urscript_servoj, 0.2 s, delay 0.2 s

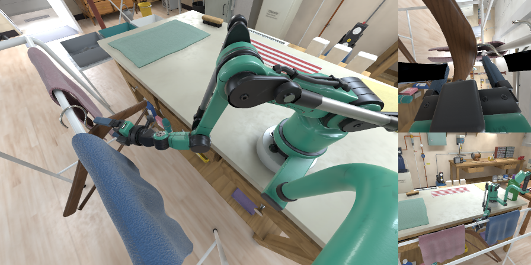R joints -46 74 165 -68 18 -24, 395 335 46, 87 49 -11, 7 10 99, 65. Camera 50 292 372, 39 -37 -85, -69 -73 0
servoj([-0.8024, 1.2878, 2.8759, -1.1904, 0.3122, -0.4197])
rq_move(37)

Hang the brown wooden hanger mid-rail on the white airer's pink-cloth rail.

servoj([-0.8167, 0.9908, 2.8580, -0.5688, 0.4617, -1.0133])
